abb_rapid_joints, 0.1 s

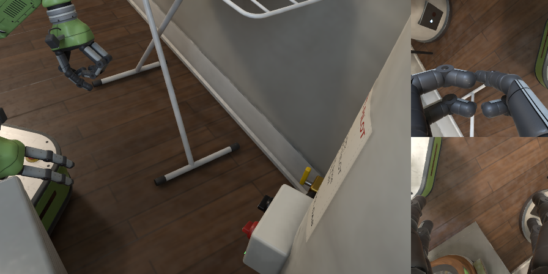R joints 2 -39 52 109 144 144 113, 367 -120 559, 16 33 -93, 93 27 26, 126, tips 18 -74 147, 18 74 147, -18 74 147, -18 -74 147. L joints 3 -32 35 129 75 -141 68, 379 130 598, 36 -31 -88, -93 -15 -33, 0, tips 0 0 147, 18 -11 108, -18 -11 108, -18 11 108. Torso joints 363. Camera 755 -485 1206, -9 66 -75, 97 22 7
T_ROB_R: MoveAbsJ [1.5,-39.3,52.4,108.6,144.4,143.8,113.0], vmax, fine, tool0;
T_ROB_R: g_MoveTo 126.1;
T_ROB_R: Set_thumb [18.4,-73.8,146.7];
T_ROB_R: Set_index [18.4,73.6,146.7];
T_ROB_R: Set_middle [-18.4,73.6,146.7];
T_ROB_R: Set_ring [-18.4,-73.6,146.7];
T_ROB_L: MoveAbsJ [2.8,-31.7,35.4,128.8,75.3,-141.3,68.1], vmax, fine, tool0;
T_ROB_L: g_MoveTo 0.0;
T_ROB_L: Set_thumb [-0.1,0.3,146.6];
T_ROB_L: Set_index [18.4,-11.5,108.2];
T_ROB_L: Set_middle [-18.4,-11.0,108.2];
T_ROB_L: Set_ring [-18.4,11.0,108.1];
Set_torso [362.7];

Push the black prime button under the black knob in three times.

T_ROB_R: MoveAbsJ [1.6,-39.6,53.4,108.3,143.7,144.7,112.5], vmax, fine, tool0;
T_ROB_L: MoveAbsJ [2.8,-32.0,36.3,128.7,76.2,-142.5,69.2], vmax, fine, tool0;
T_ROB_L: Set_thumb [-0.1,0.4,146.6];
T_ROB_L: Set_index [18.4,-12.0,108.6];
T_ROB_L: Set_middle [-18.4,-11.1,108.0];
T_ROB_L: Set_ring [-18.4,11.1,108.0];
Set_torso [335.2];
